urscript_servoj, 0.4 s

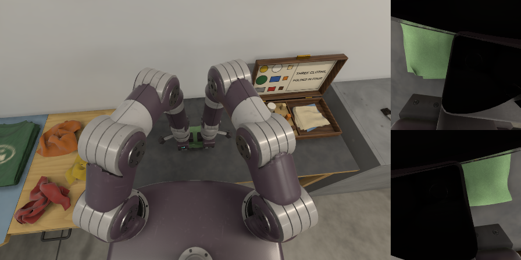R joints -22 54 18 102 21 4 -95, 391 -51 15, 2 3 -100, 100 9 2, 4. L joints -22 41 43 87 13 7 -75, 381 51 17, 2 -4 -100, -99 -11 -2, 4. Torso joints 836. Base. Head 0 60. Camera 7 -1 835, 50 0 -87, 0 -100 0
servoj([-0.3787, 0.9509, 0.3223, 1.7726, 0.3681, 0.0730, -1.6544]) # right
rq_move(244) # right
servoj([-0.3883, 0.7079, 0.7573, 1.5224, 0.2334, 0.1200, -1.3084]) # left
rq_move(245) # left
set_torso([0.836])
set_base([0.000, 0.000, 0.0000])
set_head([-0.0006, 1.0509])

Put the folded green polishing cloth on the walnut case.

servoj([-0.3752, 0.9083, 0.2209, 1.8796, 0.2162, 0.1120, -1.5068]) # right
rq_move(255) # right
servoj([-0.3817, 0.6341, 0.7152, 1.5928, 0.1704, 0.1675, -1.2513]) # left
rq_move(255) # left
